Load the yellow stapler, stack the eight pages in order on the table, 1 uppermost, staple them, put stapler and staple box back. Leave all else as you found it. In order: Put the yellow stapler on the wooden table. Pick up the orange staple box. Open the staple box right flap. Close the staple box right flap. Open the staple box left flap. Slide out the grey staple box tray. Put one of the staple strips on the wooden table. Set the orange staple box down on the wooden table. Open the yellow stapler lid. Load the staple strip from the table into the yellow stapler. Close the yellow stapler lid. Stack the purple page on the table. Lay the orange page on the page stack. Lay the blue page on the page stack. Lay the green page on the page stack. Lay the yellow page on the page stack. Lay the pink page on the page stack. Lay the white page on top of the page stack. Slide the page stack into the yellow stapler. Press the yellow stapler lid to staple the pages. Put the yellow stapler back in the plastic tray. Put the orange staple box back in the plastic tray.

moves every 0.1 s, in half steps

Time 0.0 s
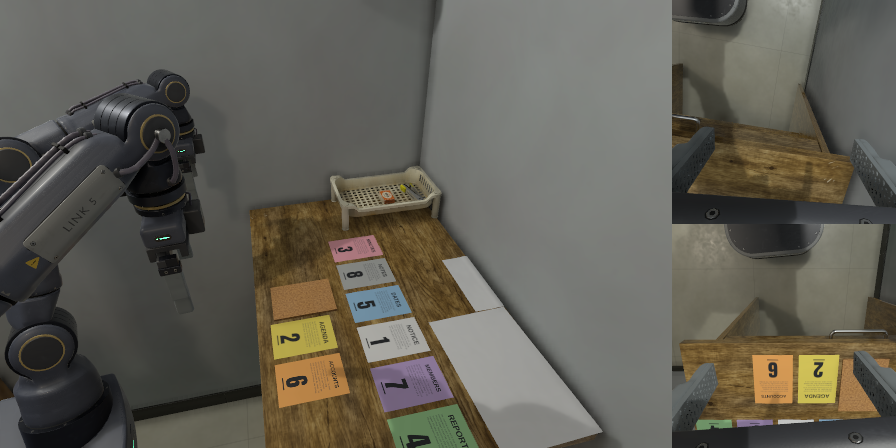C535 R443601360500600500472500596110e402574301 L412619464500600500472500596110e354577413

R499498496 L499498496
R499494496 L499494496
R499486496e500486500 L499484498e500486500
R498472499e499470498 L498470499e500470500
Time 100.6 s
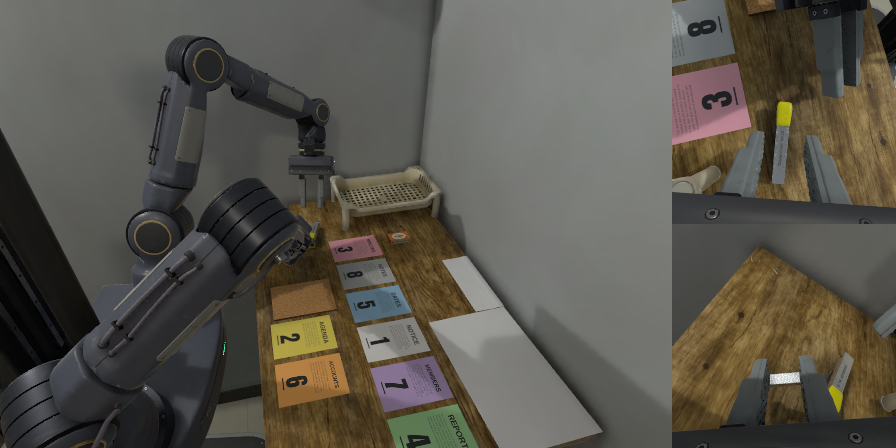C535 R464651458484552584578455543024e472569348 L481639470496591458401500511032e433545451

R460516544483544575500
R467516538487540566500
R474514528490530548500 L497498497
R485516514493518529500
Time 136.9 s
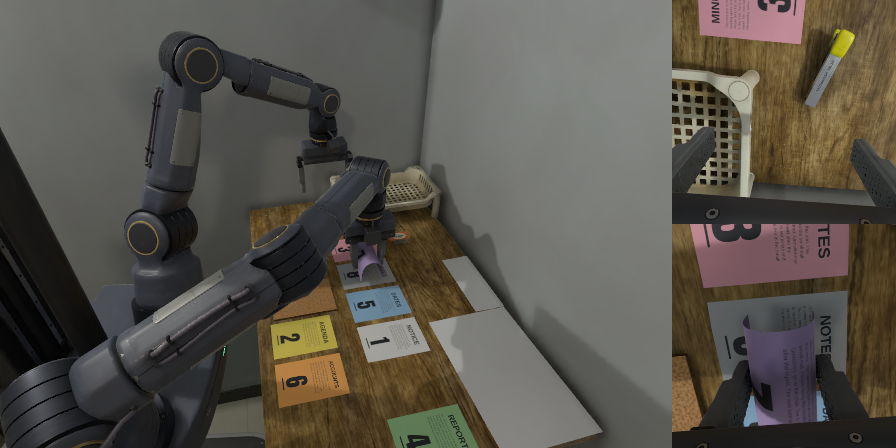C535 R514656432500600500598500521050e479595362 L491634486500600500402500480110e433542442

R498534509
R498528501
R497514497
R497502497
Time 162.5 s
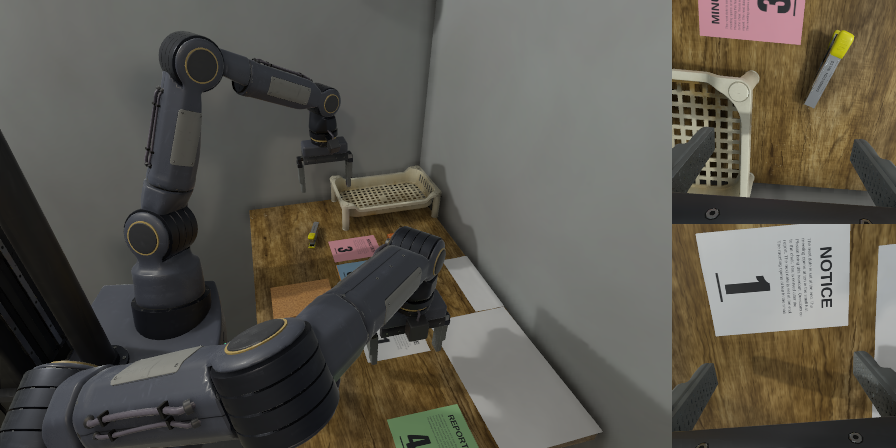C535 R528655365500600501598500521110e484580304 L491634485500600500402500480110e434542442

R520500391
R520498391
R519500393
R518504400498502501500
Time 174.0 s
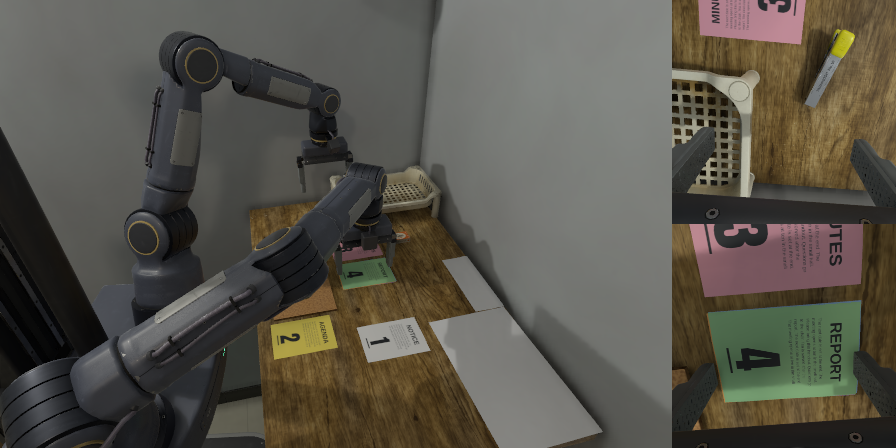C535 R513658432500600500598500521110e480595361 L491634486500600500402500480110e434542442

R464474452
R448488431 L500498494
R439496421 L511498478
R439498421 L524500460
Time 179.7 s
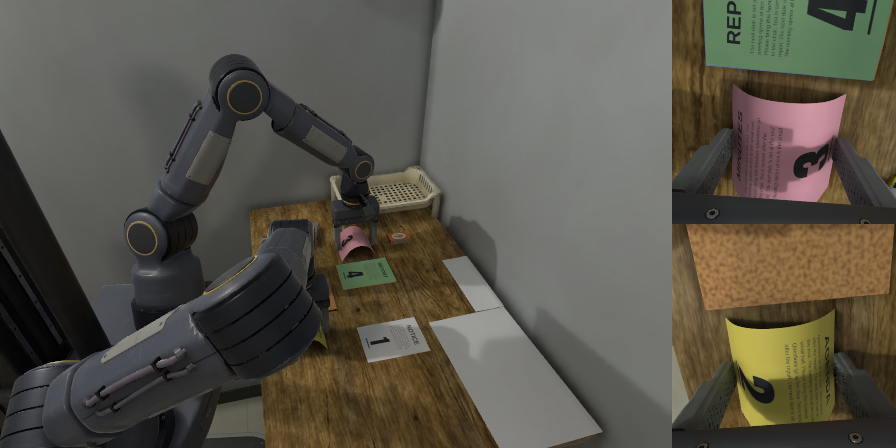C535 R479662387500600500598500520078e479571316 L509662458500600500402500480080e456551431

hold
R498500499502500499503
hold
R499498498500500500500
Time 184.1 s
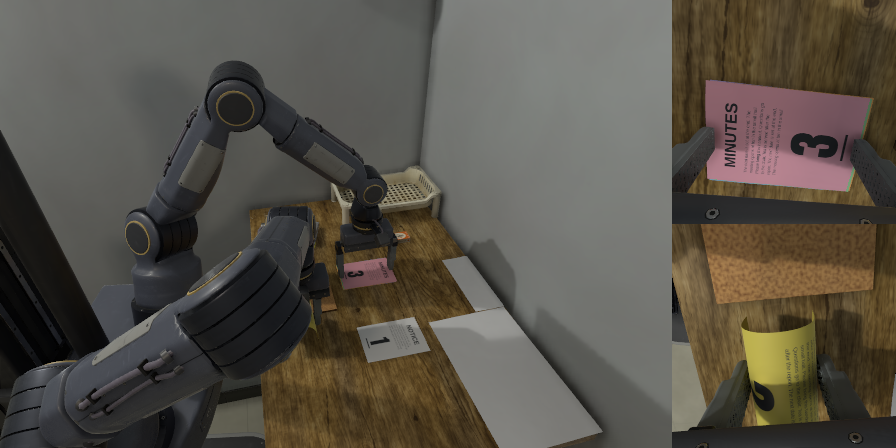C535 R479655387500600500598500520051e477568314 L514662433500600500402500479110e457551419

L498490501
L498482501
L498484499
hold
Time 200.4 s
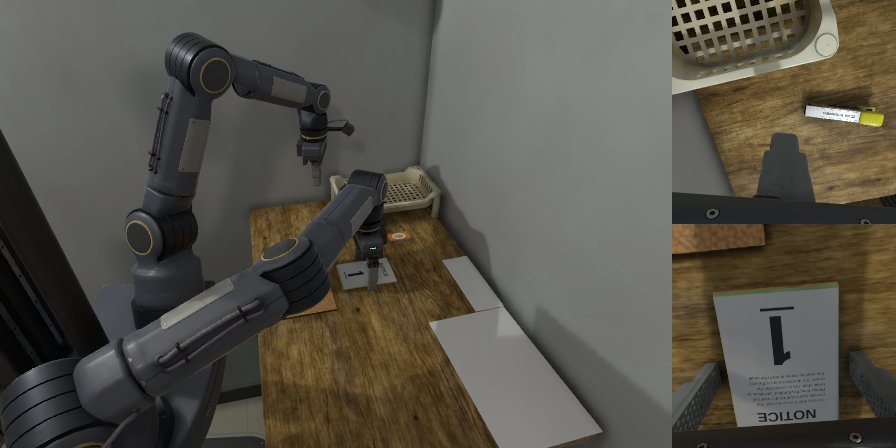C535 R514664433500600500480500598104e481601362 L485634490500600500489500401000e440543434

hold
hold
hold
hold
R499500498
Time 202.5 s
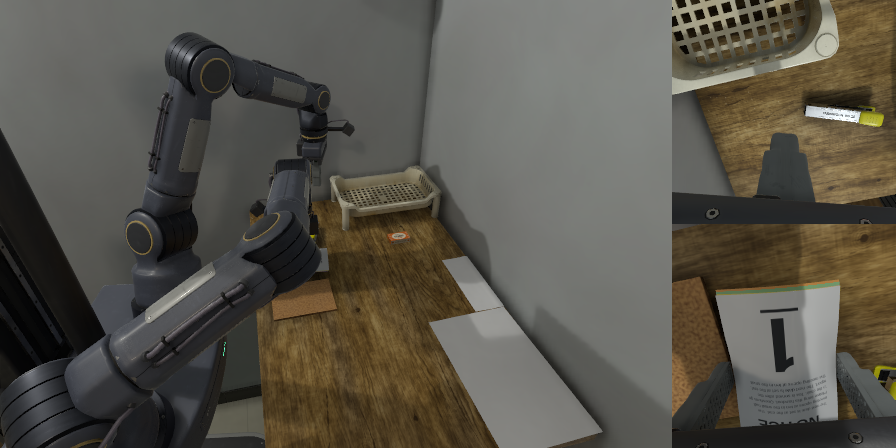C535 R473658438500600500492500600083e477588361 L485634490500600500489500401000e440543434

R454512521
R481514520
R492506510
R498500501500500500500
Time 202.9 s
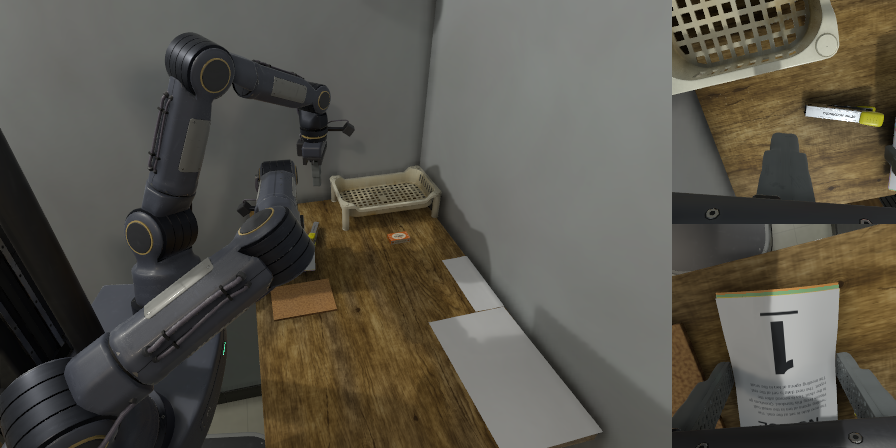C535 R467660442500600500493500600083e475589365 L485634490500600500489500401000e440543434

hold
hold
R499502504
R499504513
R500506516
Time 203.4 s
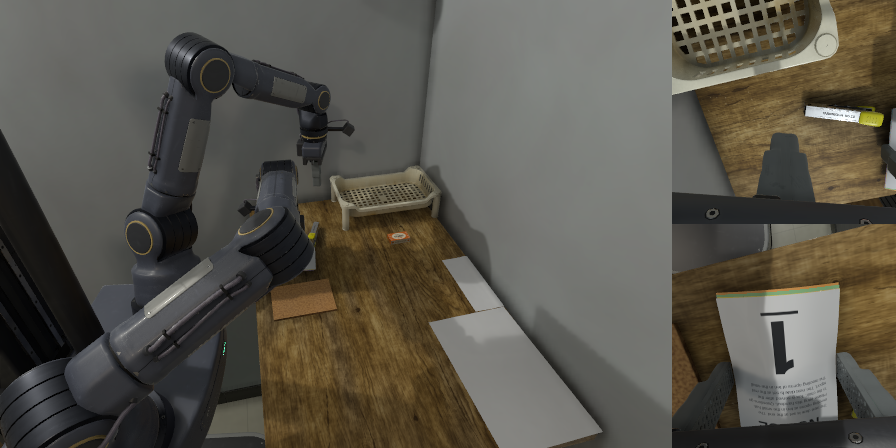C535 R468661443500600500493500600083e475590366 L485634490500600500489500401000e440543434

R500506516
R499508513
R499506511
R500502506500500500500
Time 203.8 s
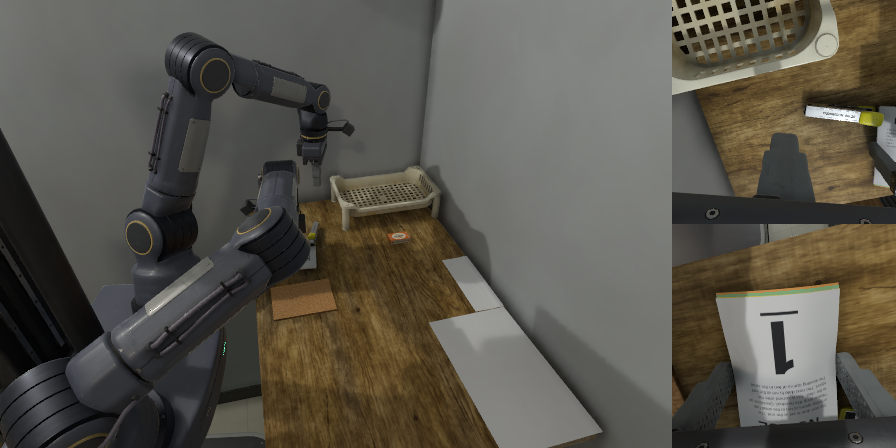C535 R468662447500600500493500600083e473592369 L485634490500600500489500401000e440543434

R500500506
R500500508
R499498513
R500498515
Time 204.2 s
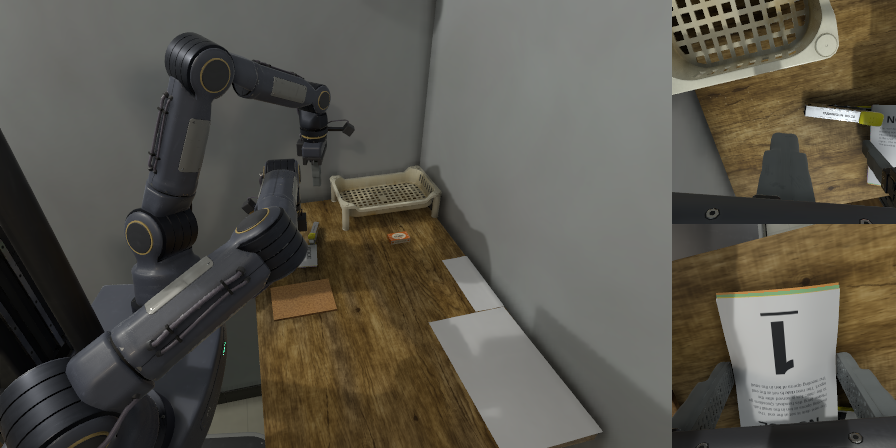C535 R468663449500600500493500600083e472593372 L485634490500600500489500401000e440543434

R500498515
R499500513
R499502511
R500502506
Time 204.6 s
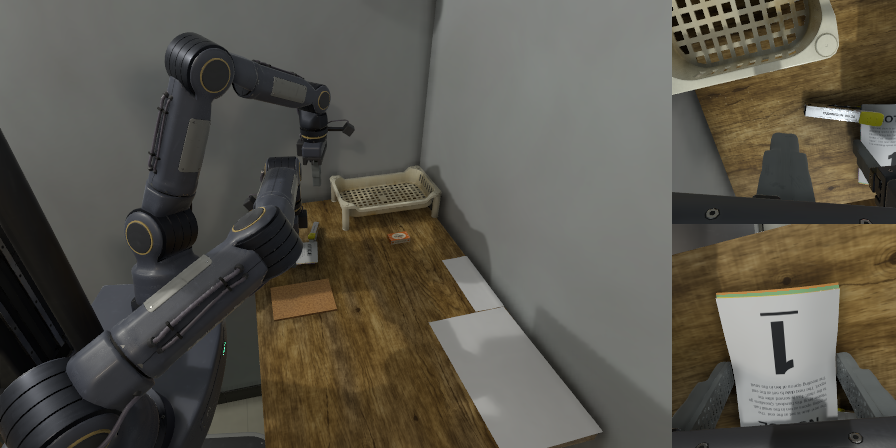C535 R468663452500600500493500600083e470595375 L485634490500600500489500401000e440543434

R501502502
hold
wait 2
R497498497500500500518
hold
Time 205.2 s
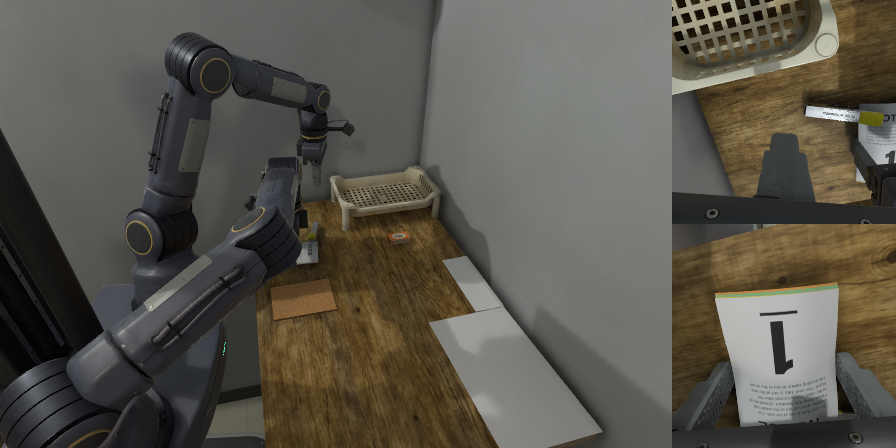C535 R469663453500600500493500600083e469595375 L485634490500600500489500401000e440543434

hold
hold
hold
hold
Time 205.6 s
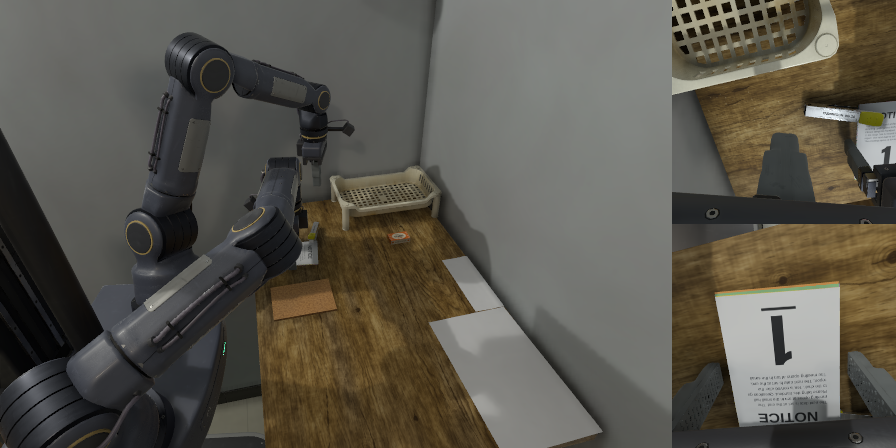C535 R469663453500600500493500600101e470595375 L485634490500600500489500401000e440543434

R498486499
R498464499
R500448492502500499500
R502444479504500499500
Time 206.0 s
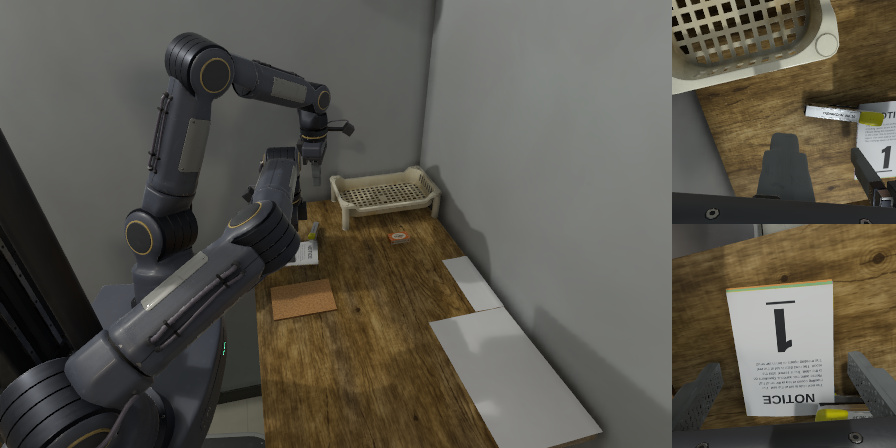C535 R469656452500600501493499600101e469592374 L485634490500600500489500401000e440543434

R511448456508500500500 L496500486
R516456429513500501500 L493504467
R521460409517500502500 L491508444
R521464403519500503500 L488512426
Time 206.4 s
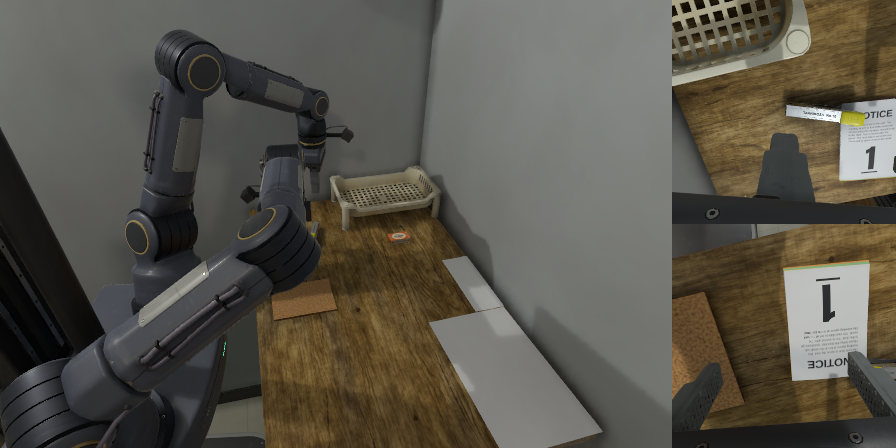C535 R472647439500600509493491599101e478583355 L484635484500600500489500401000e436541431

R520466405519498503500 L486516417
R520466407519498501500 L485520415500498500500
R519468416517498502500 L486532425
R516474429513500501500 L488548439
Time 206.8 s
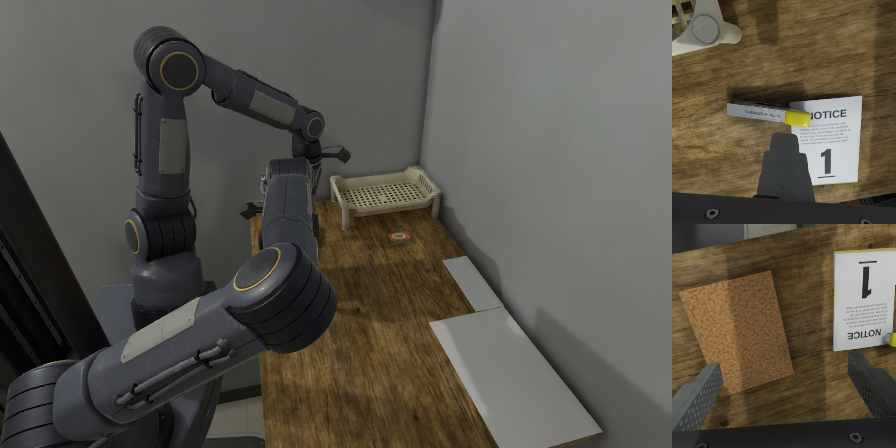C535 R478640417498597525492475596101e483577328 L481642465500600500489500401000e431539425

R511484456509500502500 L491554461
L495548483
R499498496 L497534497
hold
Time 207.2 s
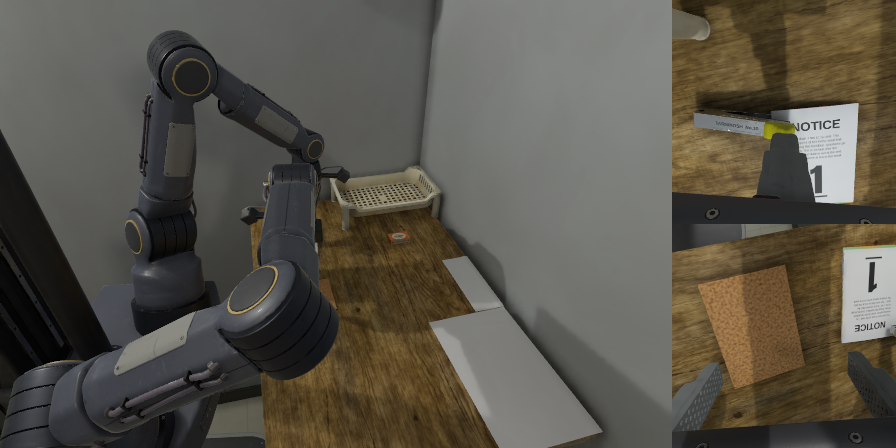C535 R479638414498596528492472596101e483577319 L481651462500600500490500401000e436540423

hold
hold
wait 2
R498500501
hold
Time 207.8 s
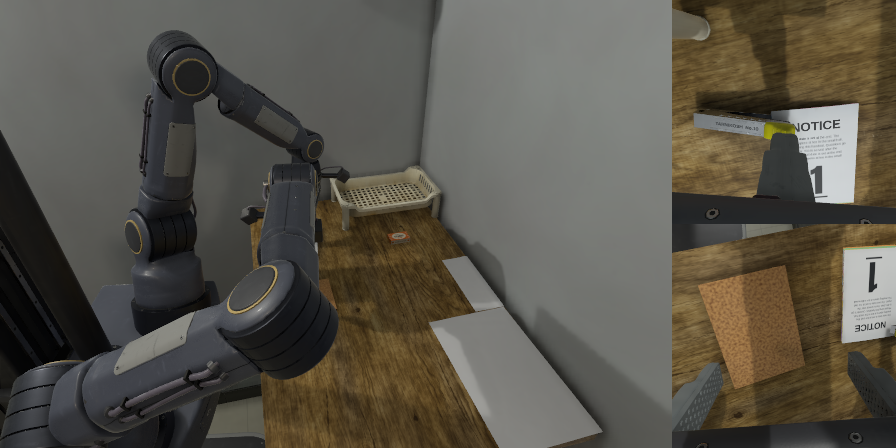C535 R479638414497596527493472596101e483577320 L481651462500600500490500401000e436540423

hold
hold
L498510499500502500500
L498522499500504500500
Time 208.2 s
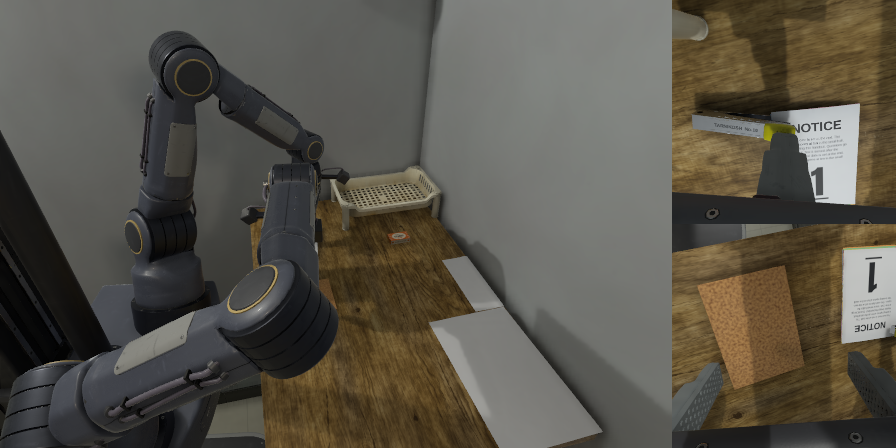C535 R479639414498596527493472596101e483577320 L481652462500600500489500401000e437540423

L498524499
L497520497
L497522497
L497524497
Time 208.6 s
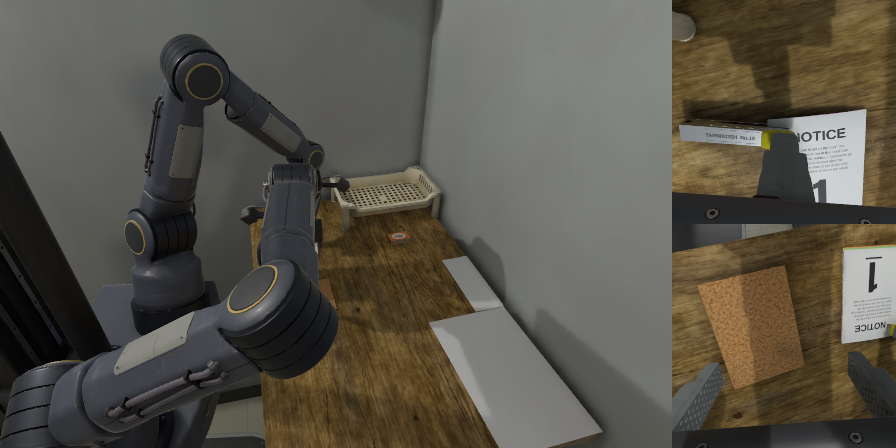C535 R479638414498596527493472596101e483577320 L480657461500600500488500401000e440542424

L497526497
L498528499
L498534499
L498536501
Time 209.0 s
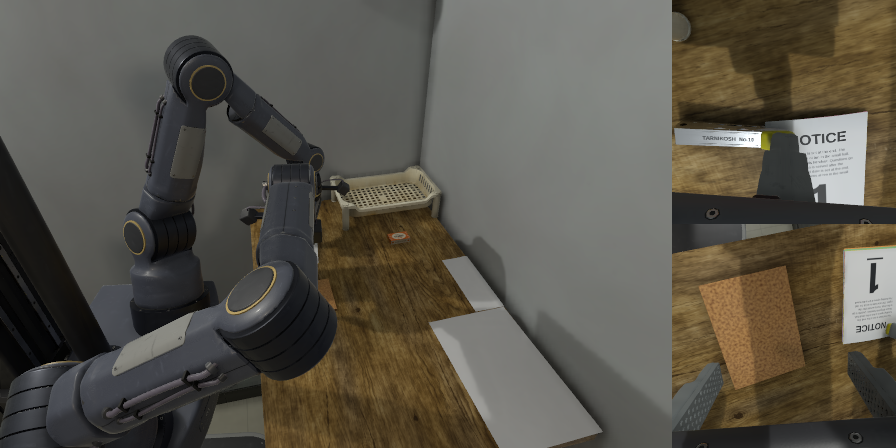C535 R479639414498596528493472596101e483577320 L480659461500600500488500401000e442543425

L501502502500500500505
hold
hold
hold
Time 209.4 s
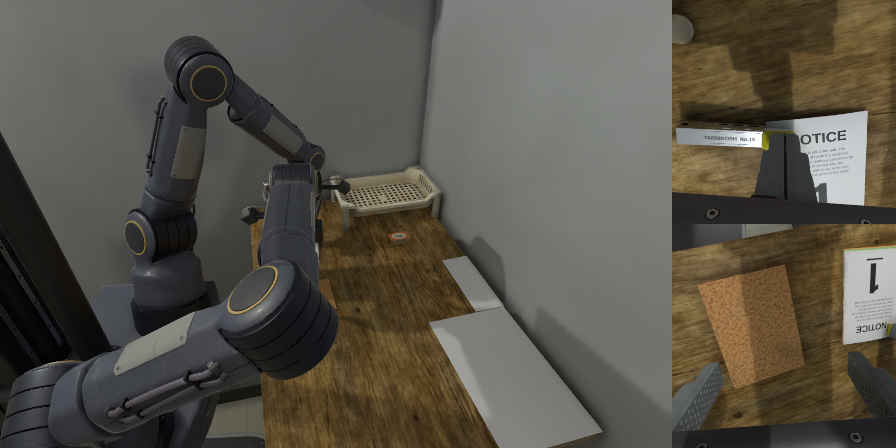C535 R479639414497596527493472596101e483577320 L481658461500600500488500401000e442543424

hold
L498502499
L498500499
L495498497
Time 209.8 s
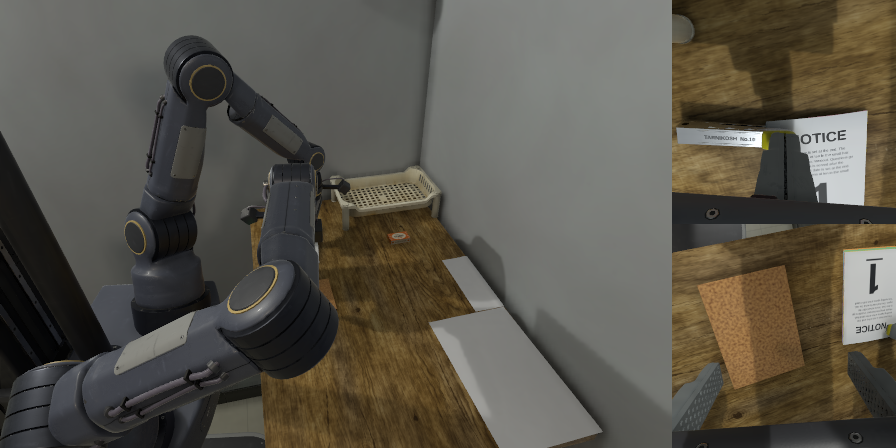C535 R479639414497596527493472596101e483577320 L481658462500600500488500401000e442543424

L495498497
L497498497
L498498499
L498498499
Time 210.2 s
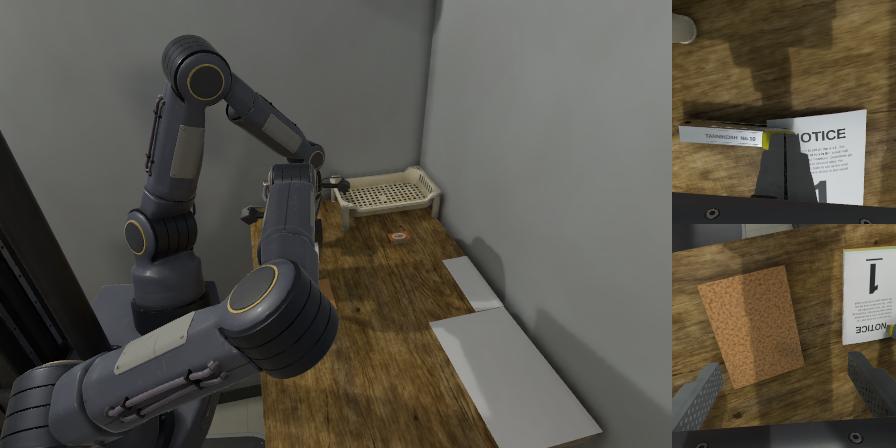C535 R479639414497596527493472596101e483577320 L481657462500600500488500401000e441542424

L498498499
L498492499
L496482499
L496476499
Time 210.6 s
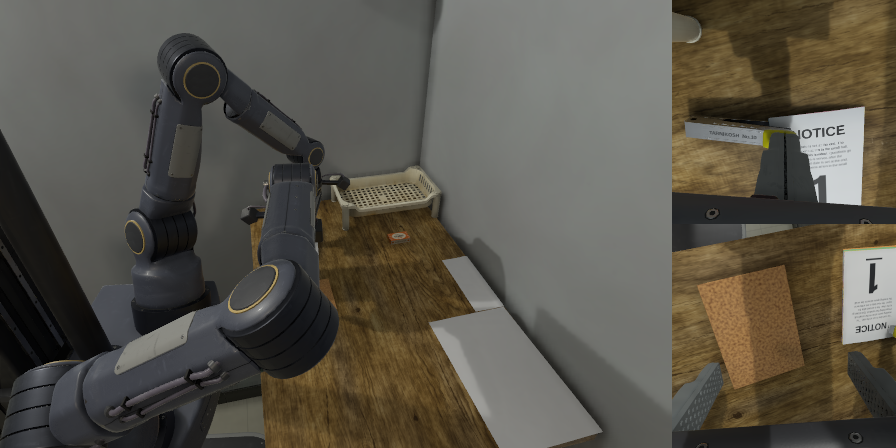C535 R479639414497596527493472596101e483577320 L481655462500600500488500401000e439542424

L496474499
L496480499
hold
hold
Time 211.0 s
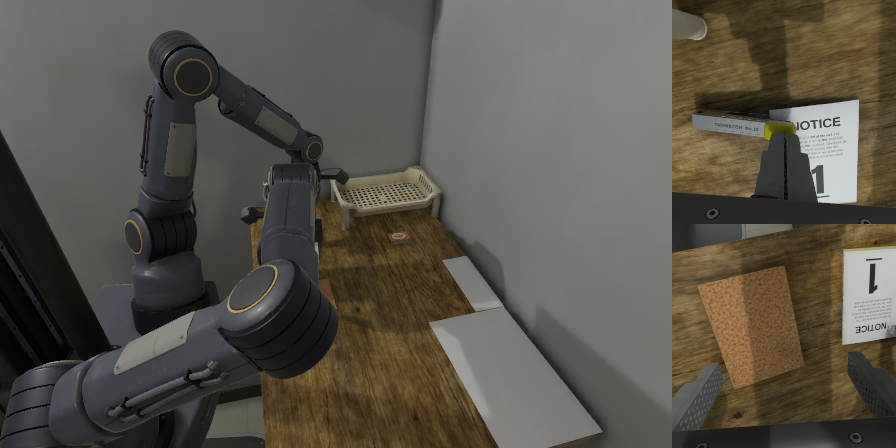C535 R479638414497596527493472596101e483577320 L480652462500600500488500401000e436540424

R498500499 L499500480
L496500462
L493506460
L495514474
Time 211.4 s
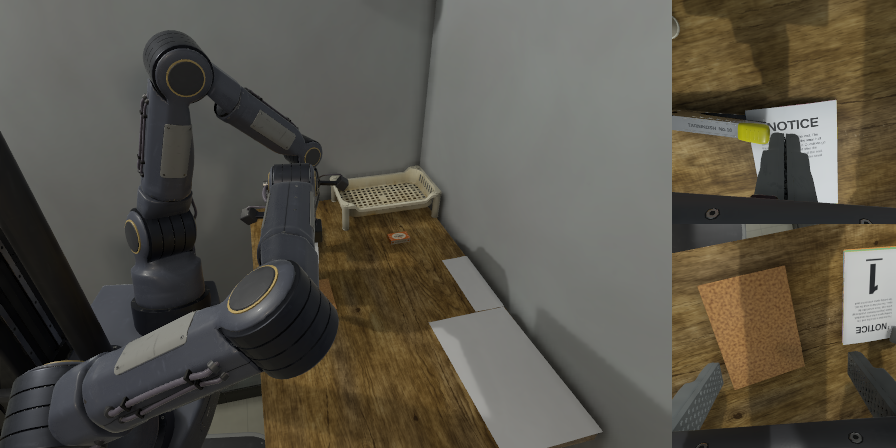C535 R479639414498596527493472596101e483577320 L480653456500600500488500401000e435540421

L497522488
L498526501
L500516515
L502506522
